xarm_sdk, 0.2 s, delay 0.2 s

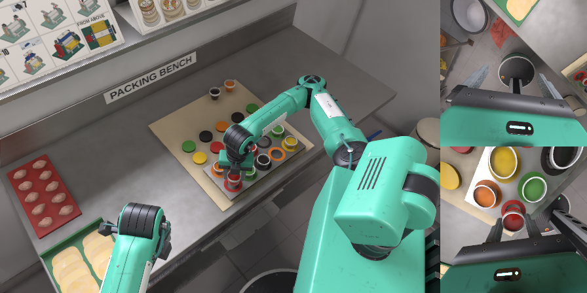R 408 -271 82, 0 0 -100, -96 -27 0, 48. L 482 135 261, 0 0 -100, 0 -100 0, 110. Base. Camera 261 348 1083, 19 -57 -80, -94 -35 3
right.set_servo_cartesian([408.0, -270.6, 82.3, 180.0, 0.0, -74.5])
right.set_gripper_position(371)
left.set_servo_cartesian([482.2, 134.8, 261.3, -179.9, 0.1, 0.0])
left.set_gripper_position(850)
base.move(0.0, 0.0, 0.0)

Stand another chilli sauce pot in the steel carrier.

right.set_servo_cartesian([407.6, -270.5, 74.6, 180.1, 0.1, -74.5])
right.set_gripper_position(324)
left.set_servo_cartesian([482.3, 134.8, 261.2, -179.9, 0.1, 0.0])
base.move(-0.1, 0.1, 0.0)
